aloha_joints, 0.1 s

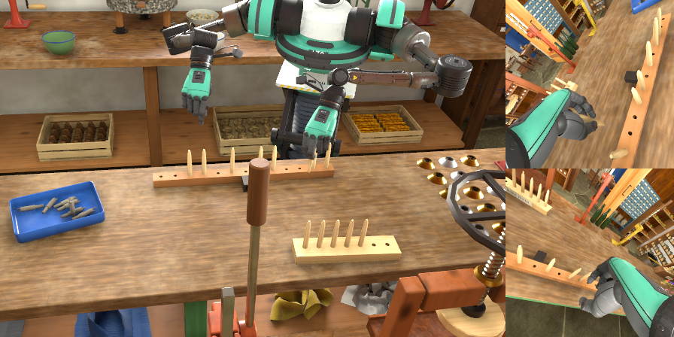R joints 38 65 -19 122 60 -80 30, 490 -277 179, 0 0 -100, 99 14 0, 19, tips 15 23 125, 15 70 125, 6 44 74, -10 41 66, -21 39 59. L joints 92 42 -89 117 54 -74 65, 489 51 127, -4 2 -100, -97 24 5, 4, tips 16 -39 124, 22 -58 122, 4 -58 122, -10 -40 66, -22 -39 60. Torso joints 236. Base. Camera 1671 128 913, -79 -16 -59, -24 97 6
[1.606, 0.733, -1.550, 2.036, 0.944, -1.293, 1.141, 0.04, 0.016, -0.039, 0.124, 0.022, -0.058, 0.122, 0.004, -0.058, 0.122, -0.010, -0.040, 0.066, -0.022, -0.039, 0.060, 0.656, 1.140, -0.323, 2.135, 1.041, -1.404, 0.522, 0.19, 0.015, 0.023, 0.125, 0.015, 0.070, 0.125, 0.006, 0.044, 0.074, -0.010, 0.041, 0.066, -0.021, 0.039, 0.059, 0.236, 0.000, 0.000, 0.000]

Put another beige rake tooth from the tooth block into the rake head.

[1.591, 0.703, -1.548, 2.112, 0.919, -1.334, 1.206, 0.00, 0.016, -0.049, 0.121, 0.021, -0.053, 0.121, 0.004, -0.055, 0.120, -0.010, -0.040, 0.066, -0.022, -0.039, 0.060, 0.656, 1.140, -0.323, 2.136, 1.041, -1.404, 0.523, 0.19, 0.015, 0.023, 0.125, 0.015, 0.070, 0.125, 0.006, 0.043, 0.074, -0.010, 0.041, 0.065, -0.021, 0.040, 0.059, 0.236, 0.000, 0.000, 0.000]
